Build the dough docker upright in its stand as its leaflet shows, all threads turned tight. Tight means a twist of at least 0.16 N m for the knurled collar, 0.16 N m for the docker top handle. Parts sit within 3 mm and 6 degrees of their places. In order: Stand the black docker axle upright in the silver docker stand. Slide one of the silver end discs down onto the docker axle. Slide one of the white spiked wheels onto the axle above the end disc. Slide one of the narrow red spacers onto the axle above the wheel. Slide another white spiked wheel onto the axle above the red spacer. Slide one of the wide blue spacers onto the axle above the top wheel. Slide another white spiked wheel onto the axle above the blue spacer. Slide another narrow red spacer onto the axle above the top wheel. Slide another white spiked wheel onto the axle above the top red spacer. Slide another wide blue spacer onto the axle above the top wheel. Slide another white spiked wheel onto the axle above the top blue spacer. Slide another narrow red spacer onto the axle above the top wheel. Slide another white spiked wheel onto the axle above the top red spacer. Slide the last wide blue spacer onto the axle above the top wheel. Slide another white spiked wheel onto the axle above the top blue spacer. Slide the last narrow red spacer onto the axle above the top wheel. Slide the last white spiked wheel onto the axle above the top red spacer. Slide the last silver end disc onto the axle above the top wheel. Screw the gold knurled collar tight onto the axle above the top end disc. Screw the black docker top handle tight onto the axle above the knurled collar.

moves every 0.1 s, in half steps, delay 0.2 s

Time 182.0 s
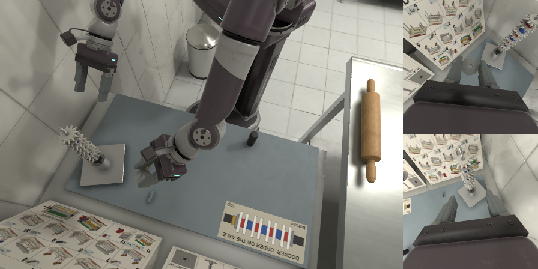C565 R428637345469567433409500541067e477566437 L462641293429567479472500596038e527552349

L422452565500514503500
L423454566502514501500
L424454564500514500500
L427458556500512500500
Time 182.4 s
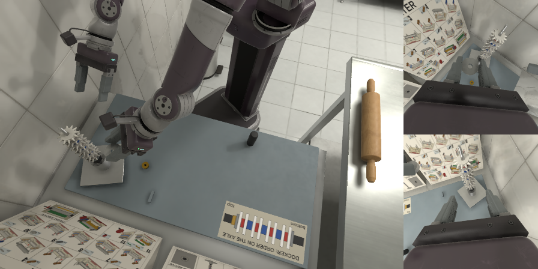C565 R428637345469567433409500541067e477566437 L445631307427567486482500598038e520547356

L430464545502510501500
L440478528
L455490509499502502500
L477494502
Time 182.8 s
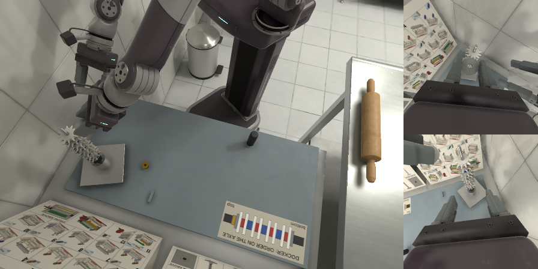C565 R428637345469567433409500541067e477566437 L429623318426567493490500599038e513545360

hold
hold
hold
L502498501
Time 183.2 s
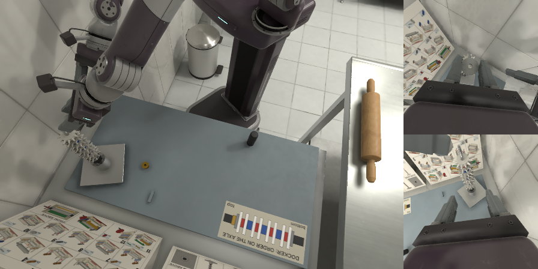C565 R428637345469567433409500541067e478566437 L424623318426567493490500600038e512546360

hold
L502500501
L503500500
hold
